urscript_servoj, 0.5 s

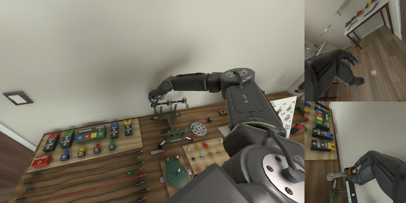R joints 91 58 -116 82 98 -30 -7, 592 -327 1022, -1 -2 -100, 89 46 -2, 12, tips 12 22 104, 13 57 105, 6 36 59, -8 34 53, -17 33 47. L joints 109 71 -128 61 67 -73 91, 469 685 1109, -1 0 -100, 8 -100 0, 44, tips 12 -11 105, 20 -67 105, 6 -68 105, -8 -34 55, -18 -33 50. Torso joints 869. Base. Head -30 43. Camera 125 -41 1544, 63 -37 -68, -51 -86 0
servoj([1.5902, 1.0141, -2.0185, 1.4342, 1.7068, -0.5154, -0.1278]) # right
rq_move(218) # right
set_thumb([0.012, 0.022, 0.104]) # right
set_index([0.013, 0.057, 0.105]) # right
set_middle([0.006, 0.036, 0.059]) # right
set_ring([-0.008, 0.034, 0.053]) # right
set_little([-0.017, 0.033, 0.047]) # right
servoj([1.8968, 1.2310, -2.2304, 1.0609, 1.1704, -1.2820, 1.5938]) # left
rq_move(115) # left
set_thumb([0.012, -0.011, 0.105]) # left
set_index([0.020, -0.067, 0.105]) # left
set_middle([0.006, -0.068, 0.105]) # left
set_ring([-0.008, -0.034, 0.055]) # left
set_little([-0.018, -0.033, 0.050]) # left
set_torso([0.869])
set_base([0.000, 0.000, 0.0000])
set_head([-0.5307, 0.7516])

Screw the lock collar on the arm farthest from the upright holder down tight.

servoj([1.5784, 0.9168, -1.9870, 1.6171, 0.8370, -1.0445, 1.5629]) # right
rq_move(255) # right
set_thumb([0.015, 0.039, 0.099]) # right
set_index([0.015, 0.039, 0.099]) # right
set_middle([0.006, 0.036, 0.054]) # right
set_ring([-0.008, 0.033, 0.049]) # right
set_little([-0.018, 0.033, 0.044]) # right
servoj([1.8970, 1.2308, -2.2249, 1.0590, 1.1691, -1.2868, 1.5894]) # left
set_torso([0.867])
set_base([0.000, 0.000, -0.0006])
set_head([-0.5296, 0.7517])
